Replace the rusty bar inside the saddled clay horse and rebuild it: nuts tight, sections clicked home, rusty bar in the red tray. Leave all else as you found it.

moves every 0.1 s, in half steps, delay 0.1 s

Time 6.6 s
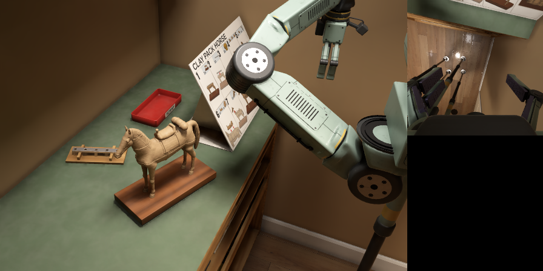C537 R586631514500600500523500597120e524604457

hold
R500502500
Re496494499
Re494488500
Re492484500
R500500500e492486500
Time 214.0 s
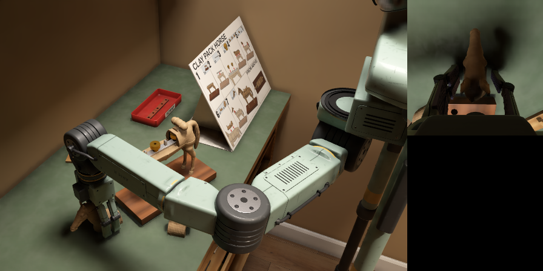C537 R438689420500600500430500572068e515633373

R500504500500500500497
hold
R500500500500500500477
hold
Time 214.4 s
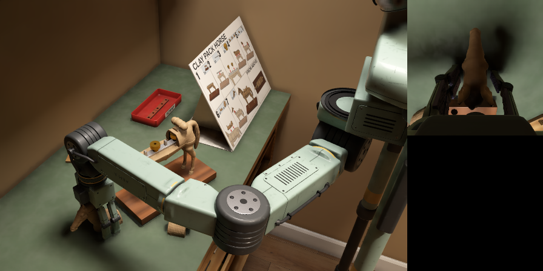C537 R438690420500600500430500572063e515633373

hold
hold
hold
hold
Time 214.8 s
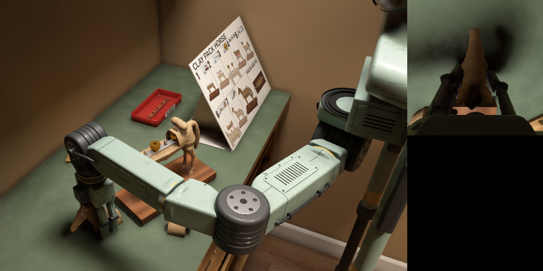C537 R438690420500600500430500572052e515633373

hold
hold
hold
hold
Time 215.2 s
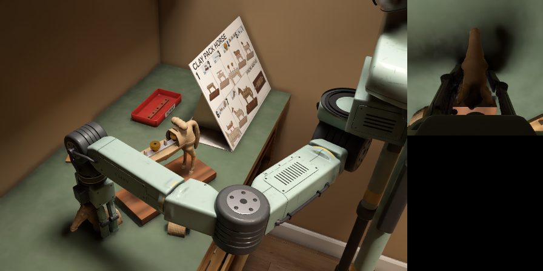C537 R438690420500600500430500572051e515633373

R500474500
R500446500
R503420501
R504404505
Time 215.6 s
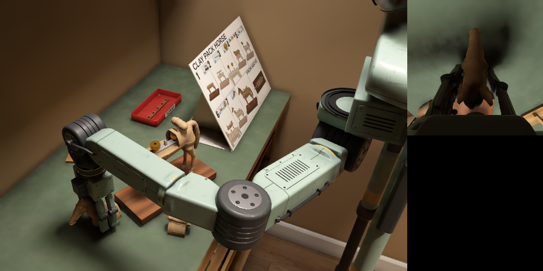C537 R438683420500600500430500572051e515631373

R511400510
R522400518
R533406527
R540412534
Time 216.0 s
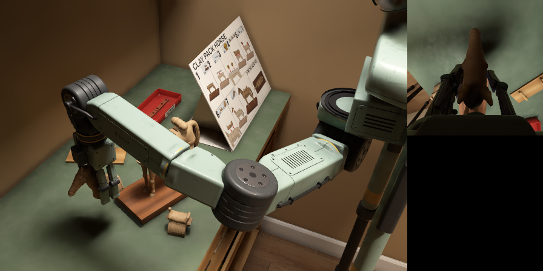C537 R442661423500600500430500572051e516620374

R548420541
R554432545
R562438551
R562452551
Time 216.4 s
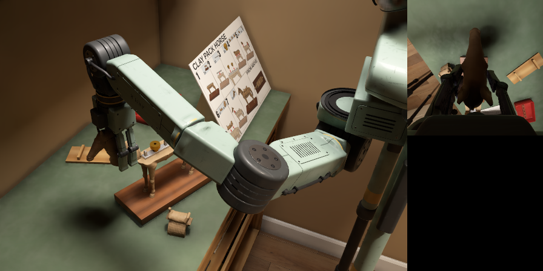C537 R453644432499600500430500572051e518610375

R554472545
R540492532
R523510520
R511520510
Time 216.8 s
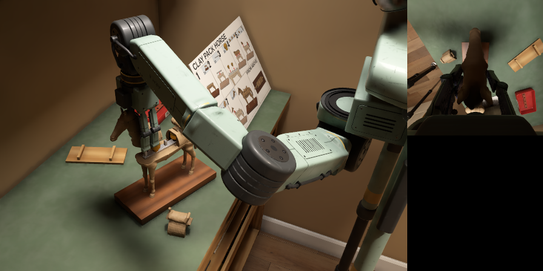C537 R464639440500600500430500572051e520606376

R504514503
R500504500
hold
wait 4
R498518501
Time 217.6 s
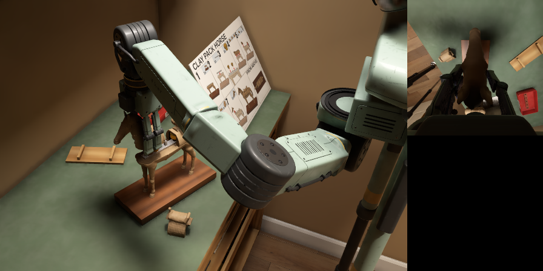C537 R464642441500600500430500572051e520607375

R497534499
R499534498
R500524500
R500512500
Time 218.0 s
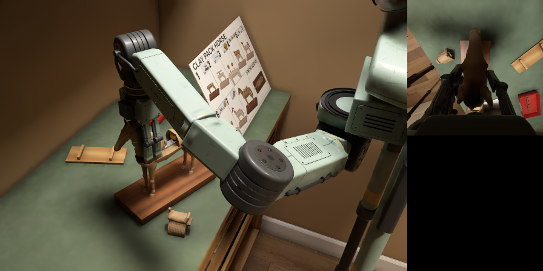C537 R464648441500600500430500572051e520610374

hold
hold
R500506500
R500514500
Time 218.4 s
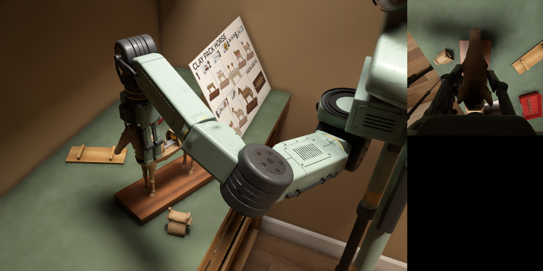C537 R464650441500600500430500572051e520611374

R500518500
R502514499
R501508497
R499506498
R499500498
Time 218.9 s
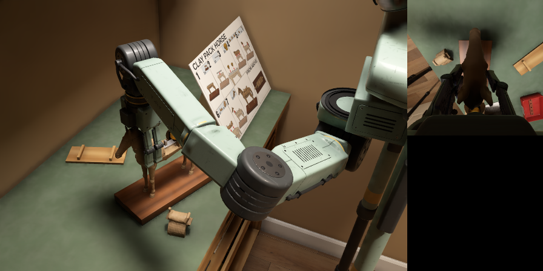C537 R464652441500600500430500572051e520612373

R499496498
R499494498
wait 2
R499496498
R499500498500500500517
hold
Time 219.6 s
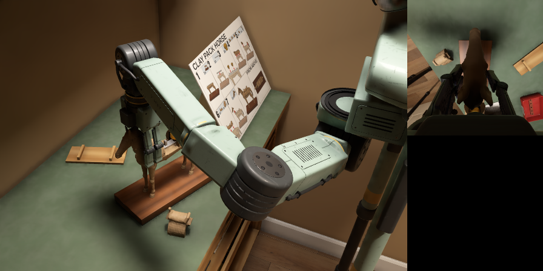C537 R464652441500600500430500572051e520612373

hold
hold
hold
hold
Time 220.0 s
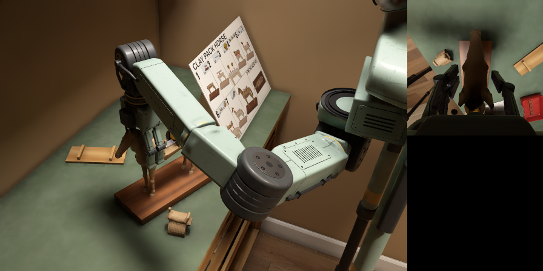C537 R464652441500600500430500572069e520612373

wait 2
R500474500500506500500
R502444499500510500500
R505418497500514500500
R506406495500520500503
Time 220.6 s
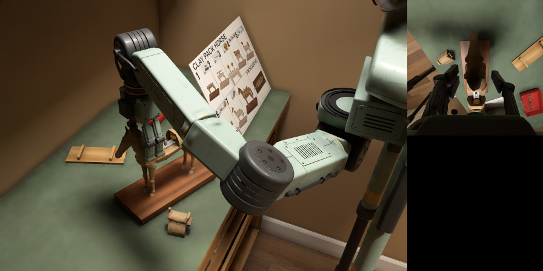C537 R464644441500600500434500575068e520610374

R510406489500526500500
R516414483500530500504
R523440478500530500500e517476499
R527468474499530498500e527482487
